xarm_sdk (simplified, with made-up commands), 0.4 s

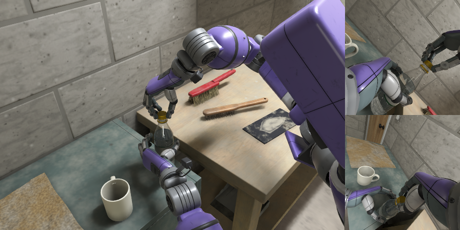R 489 -278 1108, 0 0 -100, 100 -8 0, 21, tips 15 28 124, 21 62 125, 4 65 125, -12 57 122. L 490 -278 1010, -17 -98 -11, -98 17 -4, 67, tips 15 -7 125, 21 -88 126, 4 -89 125, -12 -90 122. Camera 395 368 1585, 8 -80 -59, -100 -7 -4
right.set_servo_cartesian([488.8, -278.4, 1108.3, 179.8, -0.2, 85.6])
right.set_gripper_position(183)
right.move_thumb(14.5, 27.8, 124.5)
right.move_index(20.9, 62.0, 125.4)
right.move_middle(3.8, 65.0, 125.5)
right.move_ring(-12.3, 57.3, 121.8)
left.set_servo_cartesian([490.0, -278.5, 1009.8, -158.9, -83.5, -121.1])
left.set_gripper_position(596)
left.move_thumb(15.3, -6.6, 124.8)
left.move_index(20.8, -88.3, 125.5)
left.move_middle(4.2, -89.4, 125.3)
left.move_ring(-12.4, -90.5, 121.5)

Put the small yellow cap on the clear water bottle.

right.set_servo_cartesian([488.7, -278.3, 1103.5, 179.8, -0.2, 85.6])
right.set_gripper_position(52)
right.move_thumb(16.6, 43.7, 120.5)
right.move_index(20.3, 52.7, 122.5)
right.move_middle(4.3, 58.0, 122.8)
right.move_ring(-12.4, 57.9, 121.8)
left.set_servo_cartesian([489.1, -287.0, 1009.8, -158.7, -83.5, -121.1])
left.set_gripper_position(630)
left.move_thumb(15.3, -3.9, 124.8)
left.move_index(20.8, -90.2, 125.5)
left.move_middle(4.2, -90.3, 125.3)
left.move_ring(-12.4, -90.8, 121.6)
